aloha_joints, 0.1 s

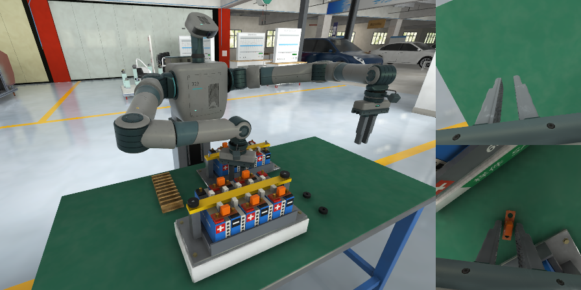R joints 81 28 -93 112 -100 86 -49, 529 -81 23, 0 0 -100, -73 -68 0, 26. L joints 99 48 -95 74 95 -93 10, 699 422 178, 0 0 -100, -27 -96 0, 21. Torso joints 658. Base. Camera 1095 -490 538, -79 45 -42, 50 86 -2
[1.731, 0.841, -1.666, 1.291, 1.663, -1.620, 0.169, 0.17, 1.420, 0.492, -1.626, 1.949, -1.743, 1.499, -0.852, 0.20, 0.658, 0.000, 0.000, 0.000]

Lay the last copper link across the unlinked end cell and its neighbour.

[1.730, 0.841, -1.666, 1.290, 1.663, -1.620, 0.169, 0.17, 1.421, 0.495, -1.624, 1.953, -1.745, 1.498, -0.850, 0.00, 0.658, 0.000, 0.000, 0.000]
